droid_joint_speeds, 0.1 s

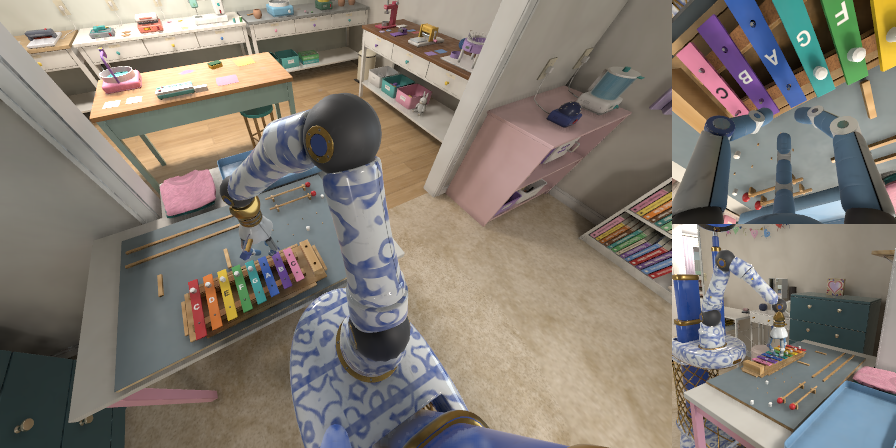R joints 10 25 37 116 -21 45 10, 433 146 100, 0 0 -100, 87 50 0, 30, tips 0 -23 147, 20 11 147, -19 11 146. Torso joints 464. Base. Camera 6 117 719, 53 -27 -80, -46 -89 0

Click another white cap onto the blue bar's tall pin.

[0.51, 0.05, -0.11, -0.11, 0.03, 0.04, -0.66, 0.79, 0.000, 0.000, 0.000, 0.000, 0.000, 0.000, 0.000, 0.000, 0.000, 0.000, 0.000, 0.000, 0.00]
